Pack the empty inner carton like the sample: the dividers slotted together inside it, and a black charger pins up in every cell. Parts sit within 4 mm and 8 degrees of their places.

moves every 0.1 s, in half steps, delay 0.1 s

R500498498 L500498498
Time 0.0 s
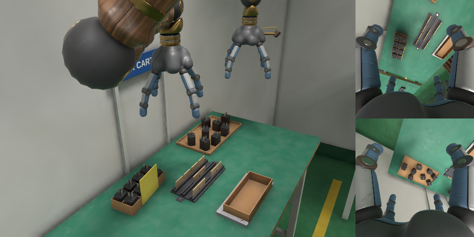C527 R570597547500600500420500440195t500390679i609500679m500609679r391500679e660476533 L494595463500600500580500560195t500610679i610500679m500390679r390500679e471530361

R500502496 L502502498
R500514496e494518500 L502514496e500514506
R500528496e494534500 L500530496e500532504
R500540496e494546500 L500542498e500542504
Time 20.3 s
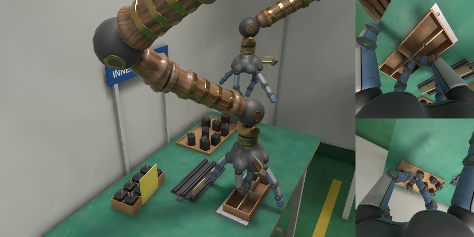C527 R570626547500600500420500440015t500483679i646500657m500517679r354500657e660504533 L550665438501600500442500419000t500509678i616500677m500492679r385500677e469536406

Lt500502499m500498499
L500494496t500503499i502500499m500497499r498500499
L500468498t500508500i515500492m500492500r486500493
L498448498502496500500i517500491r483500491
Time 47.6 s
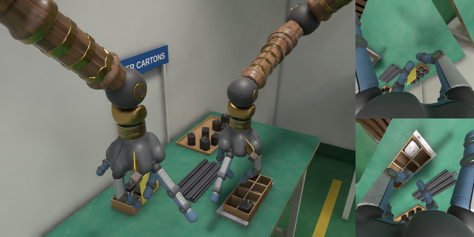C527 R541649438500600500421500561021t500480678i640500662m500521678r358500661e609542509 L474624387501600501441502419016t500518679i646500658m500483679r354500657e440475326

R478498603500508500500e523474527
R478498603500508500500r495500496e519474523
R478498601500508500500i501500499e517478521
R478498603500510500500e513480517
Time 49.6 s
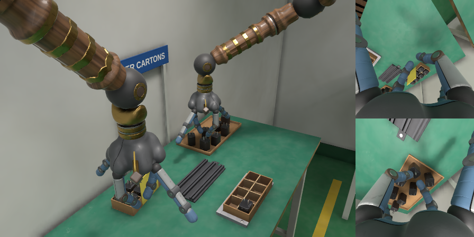C527 R523652515500600500433500574018t500482679i646500657m500519679r354500657e615531519 L474624387501600501441502419016t500518679i646500658m500483679r354500657e440475326

R502514500t500506500m500494500
R502506500t500505500m500494500
Rt500506499m500494499
Rt500506499m500493499
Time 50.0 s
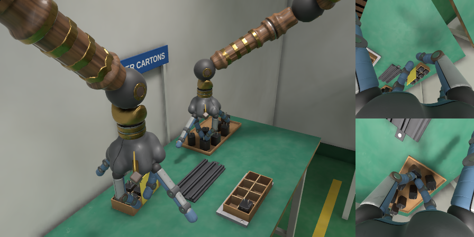C527 R523657514500600500433500575005t500489679i646500657m500513680r354500657e614534517 L474624387501600501441502419016t500518679i646500658m500483679r354500657e440475326

Rt500503498i499500501m500495497r501500501
Rt500508495i494500505m500487492r505500504
R504494498t500513491i493500506m500480486r507500506
R504462498i492500506r508500506e500480512
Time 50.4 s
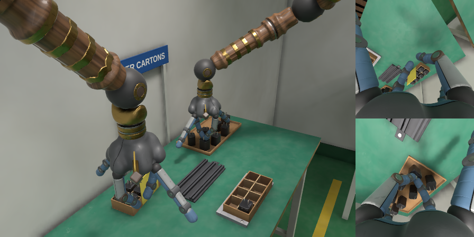C527 R523657514500600500433500575000t500491679i644500659m500509679r355500658e614534517 L474624387501600501441502419016t500518679i646500658m500483679r354500657e440475326

R502430498500502500500t500513492i492500506m500481488r508500506e505460524
R504422492500512500500i492500506m500481488r508500506e509464522
R507434474498524500500i492500505r508500505e511476516
R512456444498532500500i492500505r508500505e510494506
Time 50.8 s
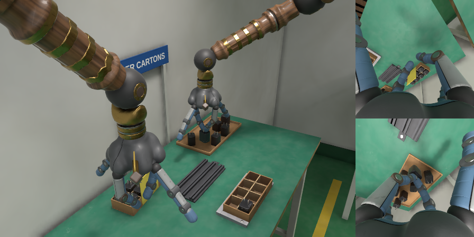C527 R524645514500600501436499577000t500492678i635500667m500508678r365500666e617527522 L474624387501600501441502419016t500518679i646500658m500483679r354500657e440475326

R515476419500536500500i492500505r508500505e506510496
R516490405500538500500i492500505r508500505e502524488
R518496399500538500500i491500505r509500505e499532484
R520500397498538500500r508500504e497536480
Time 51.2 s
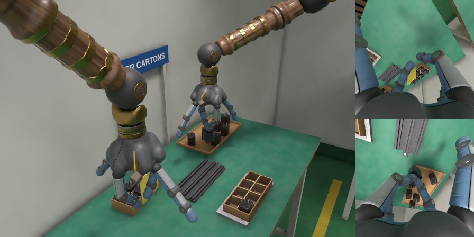C527 R526638498500600501459499591000t500492678i625500673m500508678r375500672e620528522 L474624387501600501441502419016t500518679i646500658m500483679r354500657e440475326

R518498399498538500500e495538478
R518500399500538500500i496500501r505500502e493542474
R520500399500538500500e491546470
R520498399500538500500e491546466
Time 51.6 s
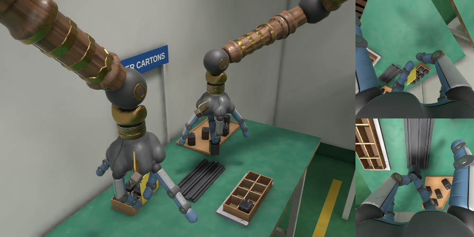C527 R530639475500600501487499599000t500492678i618500676m500508678r383500676e620536517 L474624387501600501441502419016t500518679i646500658m500483679r354500657e440475326

R518498399500538500500e489548462
R518500399500538500500e488552458
R520500399498536500500e488552456
R520498399498536500500e488552452
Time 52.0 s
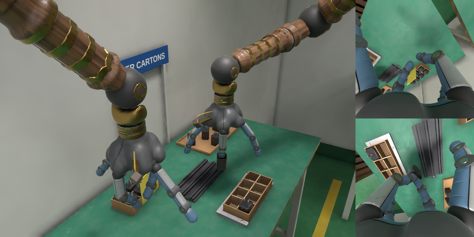C527 R533639453500600501517499599000t500492678i616500676m500508678r385500677e618547509 L474624387501600501441502419016t500518679i646500658m500483679r354500657e440475326

R518500403500538500500e486554445
R518510407500538500500e488554440
R517520419500536500500
R512534446500530500500e514556438
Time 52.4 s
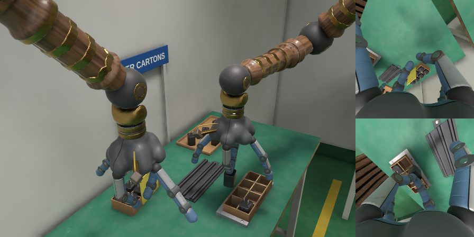C527 R536639431500600500544500590000t500492678i616500676m500508678r385500677e616559497 L474624387501600501441502419016t500518679i646500658m500483679r354500657e440475326

R507542476500522500500e528554443
R504528494e521532465
R502508500500502502500e506510488
hold
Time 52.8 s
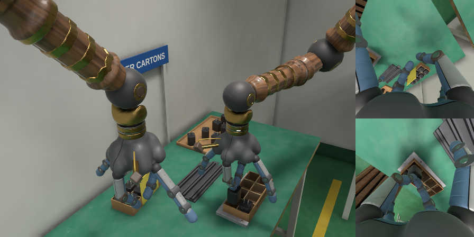C527 R538647424501600500559500581000t500492678i616500676m500508678r385500677e621569486 L475624387501600501441502419016t500518679i646500658m500483679r354500657e440475326

R502498500
R504500498
R504514500e509514482
R502528500e521528465
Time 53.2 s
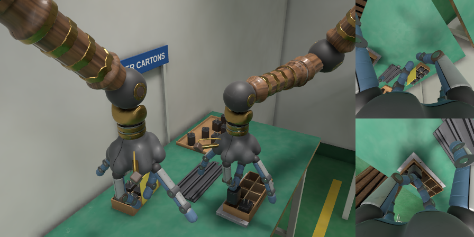C527 R538647424500600500559500581000t500492678i616500676m500508678r385500677e621570486 L474624387501600501441502419016t500518679i646500658m500483679r354500657e440475326

R502534498e526532457
R504532500e524530457
R504524498e519524465
R502516500e511516474
